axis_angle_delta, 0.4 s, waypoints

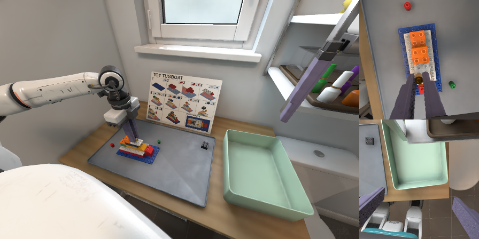R 426 -112 359, 0 0 -100, 0 -100 0, 128. L 335 394 119, 0 0 -100, 97 26 0, 14. Base. Head 31 40. Camera 142 44 511, 65 40 -64, 52 -85 0

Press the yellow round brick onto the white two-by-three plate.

right position: 0.0 0.0 0.0
left position: 0.0 0.0 -0.8; rotation: 0.13 0.98 0.12 0.1; gripper: 0.6
